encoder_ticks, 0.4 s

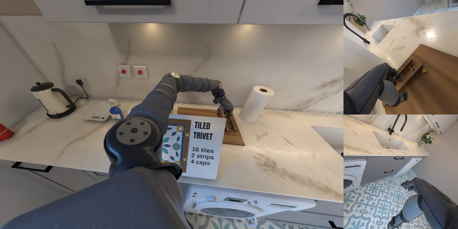R joints 13 63 27 121 68 -103 16, 425 -439 278, 0 0 -100, 100 0 0, 96, tips 15 -12 123, 21 106 124, 4 106 125, -13 107 122, -28 104 102. L joints 84 56 -105 55 131 -49 -63, 626 443 62, -1 4 -100, -72 70 3, 17, tips 15 -24 124, 15 -70 125, 6 -44 74, -10 -40 66, -22 -39 60. Torso joints 822. Base. Head 66 43. Camera 84 76 598, 30 67 -68, 91 -41 0
2199,2759,2353,3423,2826,878,2235,96,15,-12,123,21,106,124,4,106,125,-13,107,122,-28,104,102,3005,2687,849,2675,3537,1485,1333,17,15,-24,124,15,-70,125,6,-44,74,-10,-40,66,-22,-39,60,822,0,0,2048,2798,2538

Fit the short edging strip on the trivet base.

2197,2758,2354,3424,2826,878,2235,96,15,-12,123,21,106,124,4,106,125,-13,107,122,-28,104,102,2967,2543,874,2499,3540,1534,1453,17,15,-24,124,15,-69,125,6,-44,74,-10,-40,66,-22,-39,60,823,0,0,2048,2798,2538
